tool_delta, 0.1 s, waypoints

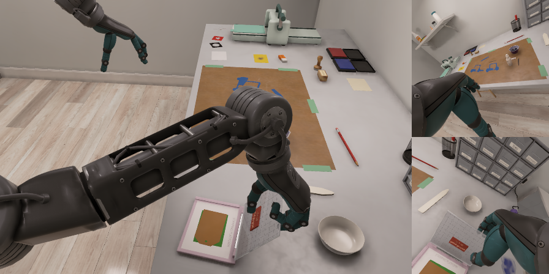R 121 465 385, -29 95 8, 92 30 -24, 45, tips 15 17 124, 24 76 125, 6 76 125, -10 40 66. L -221 389 852, 0 100 0, -86 0 -52, 96, tips 15 12 123, 21 -106 124, 4 -106 125, -13 -107 122. Base. Camera 1336, 1 60 80, 100 -2 0

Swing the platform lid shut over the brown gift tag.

R499494499495500499480t500512500i500488500m501489500r500500499 L500500500 B500500500
